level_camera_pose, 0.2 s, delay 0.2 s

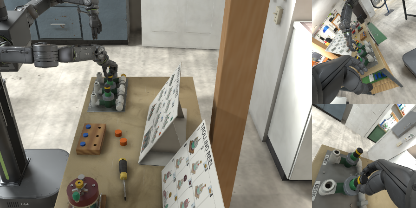R -241 877 1541, -2 100 -2, 55 2 83, 23, tips 13 25 105, 20 60 105, 5 62 105, -8 34 55, -18 33 50. L -357 792 1859, 1 100 0, -29 0 96, 31, tips 13 -17 105, 20 -61 105, 6 -61 105, -9 -34 55, -18 -32 50. Base. Camera 995, 0 56 83, 100 -1 0
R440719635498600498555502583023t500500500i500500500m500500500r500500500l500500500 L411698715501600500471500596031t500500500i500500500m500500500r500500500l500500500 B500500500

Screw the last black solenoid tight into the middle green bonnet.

R439719634498600498581503559005t502527488i498485496m499485495r500500496l501500497 Li500501500r500500499 B500500501
